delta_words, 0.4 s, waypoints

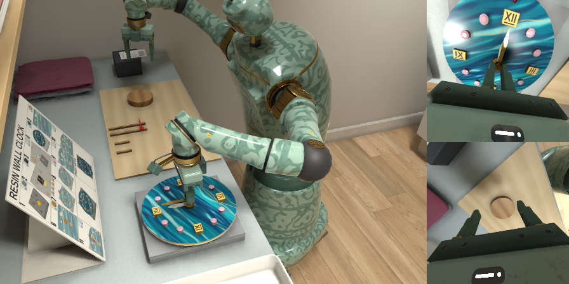R -276 657 1414, -1 100 0, 100 1 -10, 80. L -59 732 739, 1 100 1, -31 0 95, 14. Base. Camera 820, 0 60 80, 100 -1 0

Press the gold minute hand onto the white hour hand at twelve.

R away 1 L left 1 down 4 tipaway 0 close 14 B500500500
